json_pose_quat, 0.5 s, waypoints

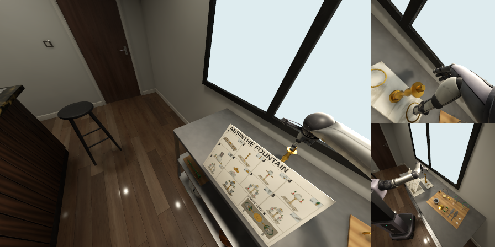R 494 -513 248, 0 0 -100, 47 -88 0, 81, tips 12 -10 103, 18 89 104, 3 90 105, -10 85 103. Base. Head 0 41. Camera 135 -3 687, 76 0 -66, 0 -100 0
{"arm": {"position": [0.494, -0.513, 0.248], "rotation": [0.000, 0.970, 0.242, 0.002], "gripper": 0.081, "thumb": [0.012, -0.010, 0.103], "index": [0.018, 0.089, 0.104], "middle": [0.003, 0.090, 0.105], "ring": [-0.010, 0.085, 0.103]}, "base": [0.000, 0.000, 0.000], "head": [-0.004, 0.714]}

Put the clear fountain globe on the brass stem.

{"arm": {"position": [0.468, -0.537, 0.238], "rotation": [-0.003, 0.982, 0.183, 0.055], "thumb": [0.013, -0.011, 0.103], "middle": [0.003, 0.089, 0.105], "ring": [-0.010, 0.090, 0.102]}}
